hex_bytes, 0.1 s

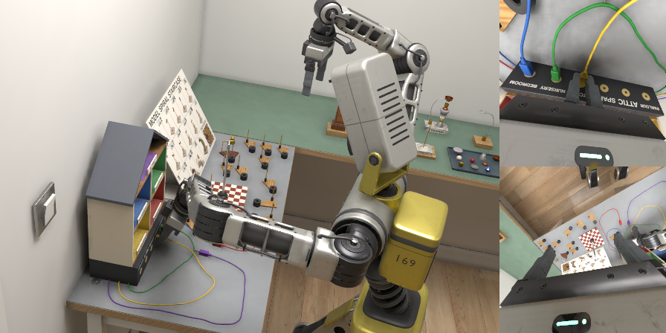R 259 669 1494, 0 100 0, -40 0 -92, 110. L -114 1103 1304, -41 91 7, -16 0 -99, 12. Base. Camera 1142, 7 54 84, 99 -12 0

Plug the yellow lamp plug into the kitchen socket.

800800800800800800000800800800800800800B537FB800801
